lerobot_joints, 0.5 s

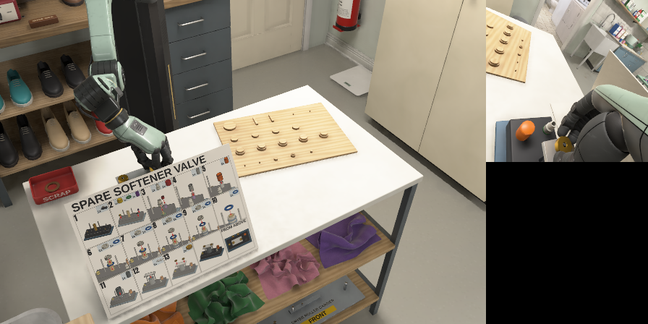R joints -22 36 84 34 -102 -53, 609 339 154, 0 0 -100, 5 100 0, 20, tips 19 36 148, 31 75 150, 8 76 149, -14 49 78. Torso joints 631. Base. Camera 1536 791 1042, -73 -16 -66, -20 98 -1
{"j1.pos": -21.7, "j2.pos": 36.5, "j3.pos": 84.5, "j4.pos": 33.9, "j5.pos": -101.7, "j6.pos": -52.7, "grip.pos": 18, "thumb_x.pos": 19.2, "thumb_y.pos": 36.3, "thumb_z.pos": 148.0, "index_x.pos": 30.5, "index_y.pos": 75.4, "index_z.pos": 149.5, "middle_x.pos": 8.5, "middle_y.pos": 76.3, "middle_z.pos": 149.1, "ring_x.pos": -13.8, "ring_y.pos": 48.6, "ring_z.pos": 78.0, "t1.pos": 630.7, "forward.pos": 0.0, "left.pos": 0.0, "turn_left.pos": 0.0}

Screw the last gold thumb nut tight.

{"j1.pos": -29.1, "j2.pos": 27.2, "j3.pos": 101.3, "j4.pos": 5.9, "j5.pos": -92.4, "j6.pos": -7.8, "grip.pos": 3, "thumb_x.pos": 21.8, "thumb_y.pos": 51.6, "thumb_z.pos": 143.8, "index_x.pos": 29.7, "index_y.pos": 65.7, "index_z.pos": 147.6, "middle_x.pos": 7.5, "middle_y.pos": 68.2, "middle_z.pos": 146.6, "ring_x.pos": -13.7, "ring_y.pos": 48.9, "ring_z.pos": 71.9, "t1.pos": 630.8, "forward.pos": 0.0, "left.pos": -0.1, "turn_left.pos": 0.0}
